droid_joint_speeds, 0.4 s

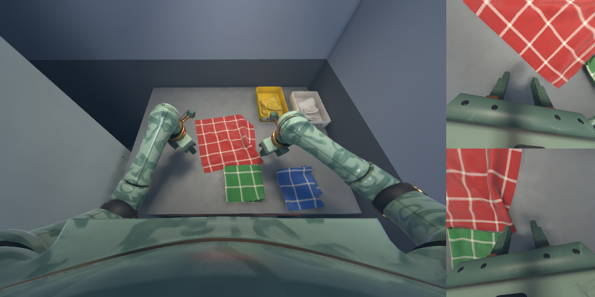R joints 32 37 -47 114 75 -112 64, 415 -182 855, 19 7 -98, 42 -91 2, 40. L joints 21 9 -21 105 69 -134 29, 437 140 851, 12 -14 -98, -74 -67 0, 46. Torso joints 368. Base. Head 0 60. Camera 122 0 1388, 50 0 -87, 0 -100 0

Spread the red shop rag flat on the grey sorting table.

[0.00, 0.00, 0.00, 0.00, 0.00, 0.00, 0.00, 0.63, 0.27, -0.04, -0.16, -0.36, 0.07, 0.11, -0.55, 0.56, 0.000, 0.000, 0.000, 0.000, 0.00, 0.00]
